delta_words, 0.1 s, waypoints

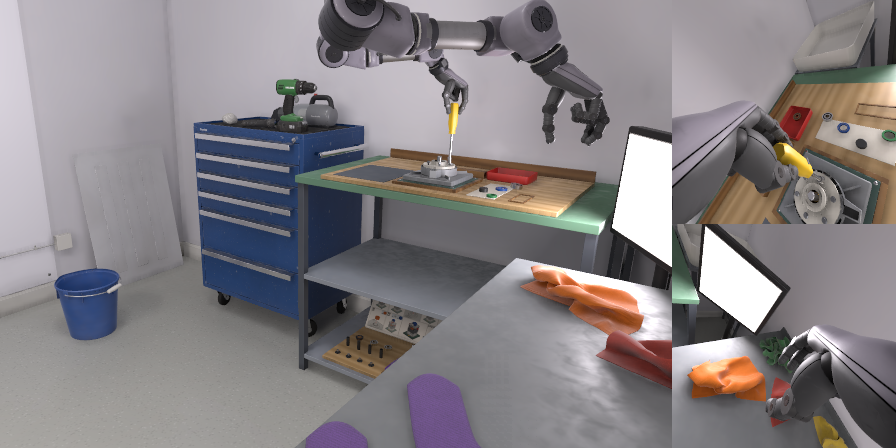R 443 123 1010, 0 100 0, 100 0 -2, 53, tips 15 13 124, 24 81 125, 5 81 126, -11 40 66, -27 38 59. L 396 137 1796, 1 100 -3, -94 -1 -33, 21, tips 15 -25 124, 22 -61 126, 5 -62 125, -12 -43 55, -28 -40 51. Base. Camera 1243, 0 29 96, 100 -1 0

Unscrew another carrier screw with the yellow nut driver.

R right 0 open 1t501499500i500500500m500500500r500500500l500500499 L up 2 cw 31 close 15t505462484i498520491m500521488r500500500l500500500 B500500500
